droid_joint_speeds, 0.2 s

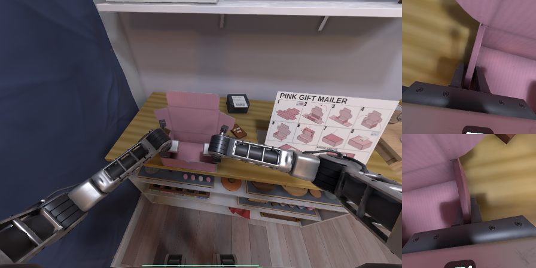R joints 48 23 -80 96 24 -81 81, 465 -72 824, 45 -7 -89, -13 -99 1, 9. L joints 26 24 -46 96 12 -81 39, 495 153 824, 47 8 -88, -7 -99 -12, 24. Torso joints 474. Base. Head 0 48. Camera 117 0 1345, 67 0 -74, 0 -100 0

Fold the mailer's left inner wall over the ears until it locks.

[0.00, 0.00, 0.00, 0.01, 0.00, -0.01, 0.01, 0.93, 0.01, 0.01, 0.01, 0.07, 0.01, -0.08, 0.00, 0.81, 0.000, 0.000, 0.000, 0.00, 0.00, 0.00]
